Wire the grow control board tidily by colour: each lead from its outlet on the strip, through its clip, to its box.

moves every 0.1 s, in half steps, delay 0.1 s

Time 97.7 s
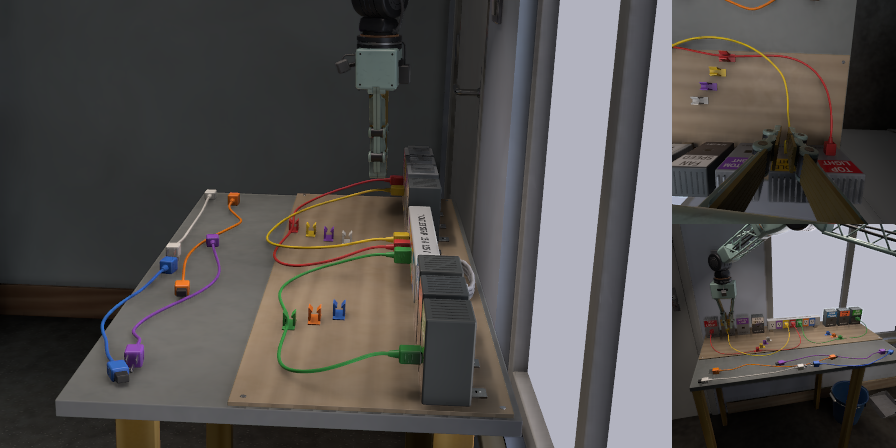C516 R523606739503600500518499598012e448474662

R447506458499540504500
R448508456498542503500
R445506457498542503500
R445506457498540503500
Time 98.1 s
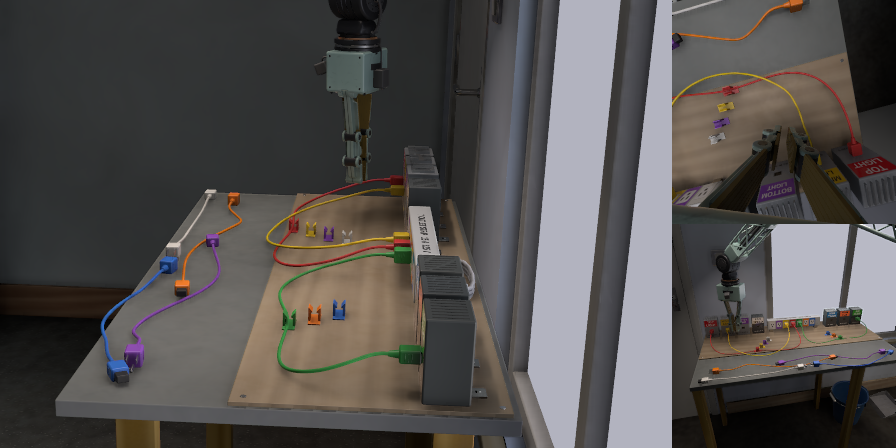C516 R512607730503600500546499589012e443459658

R448506456499540504500
R448508456499540504500
R448508456498540503500
R447508458498540503500
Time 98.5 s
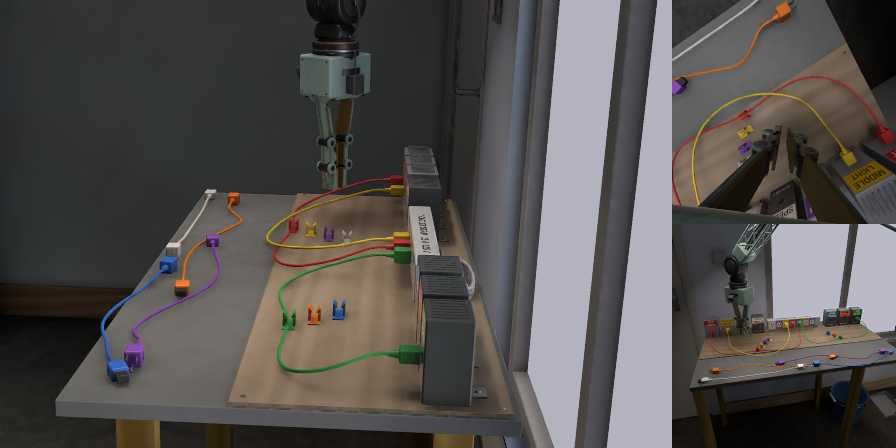C516 R501609721502600500570499572012e439448655

R447508458499540502500
R446508455499540502500
R448506456499540504500
R448508456499540504500
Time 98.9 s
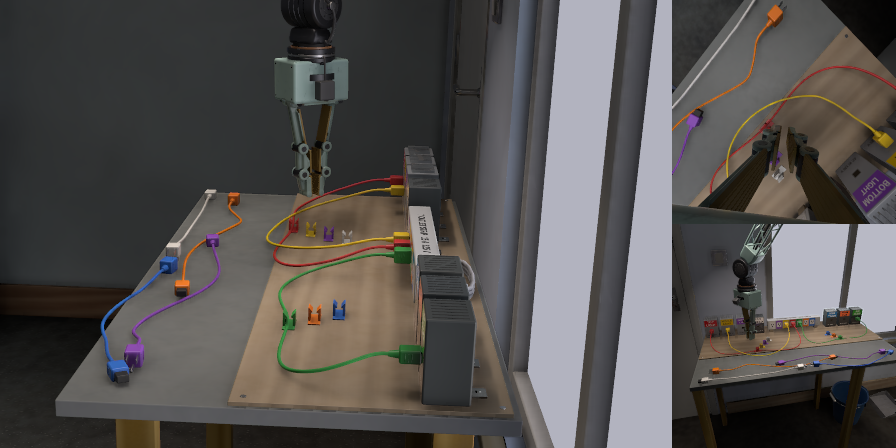C516 R490610713502600500587498549012e435440653

R449510457498540503500
R448514459499540502500
R451522459499540502500
R454524458500538503500
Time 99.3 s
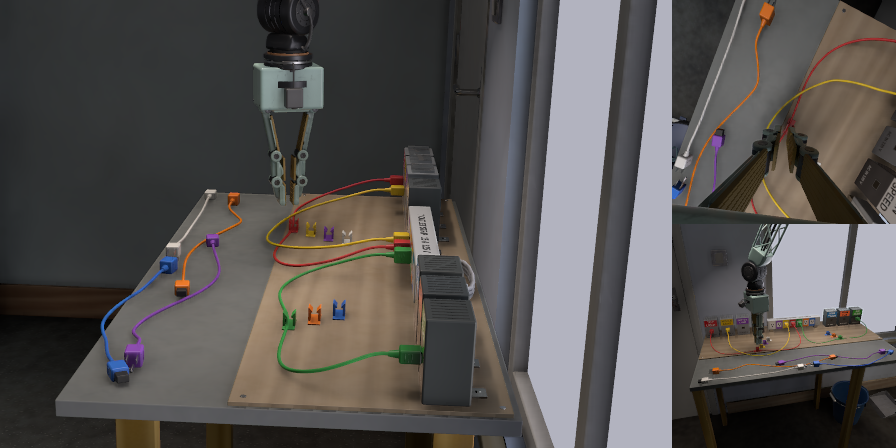C516 R479613704502600501598498521012e432434651

R461522469499532504500
R470518476498524503500
R483510486498514503500
R494504495499504502500
